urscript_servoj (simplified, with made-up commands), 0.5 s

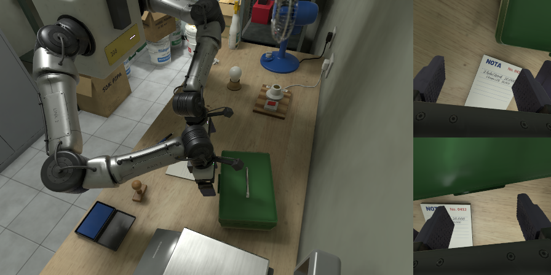R joints 49 50 -51 99 62 -87 22, 553 -316 86, 19 6 -98, 28 -96 -1, 88. L joints 93 -17 -115 72 81 -73 110, 500 -185 101, 34 10 -94, 29 -96 0, 94. Torso joints 419. Base. Camera 693 -707 750, -24 62 -75, 93 36 0
right: servoj([0.8486, 0.8738, -0.8893, 1.7291, 1.0765, -1.5231, 0.3803])
right: rq_move(16)
left: servoj([1.6318, -0.3009, -2.0021, 1.2552, 1.4103, -1.2684, 1.9204])
left: rq_move(0)
set_torso([0.419])
set_base([0.000, 0.000, 0.0000])

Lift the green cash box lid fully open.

right: servoj([0.8438, 0.8434, -0.9207, 1.6670, 1.0485, -1.4774, 0.3586])
right: rq_move(95)
left: servoj([1.5081, -0.3114, -1.9765, 1.1405, 1.2639, -1.2871, 1.8734])
set_torso([0.420])
set_base([0.000, 0.000, -0.0001])
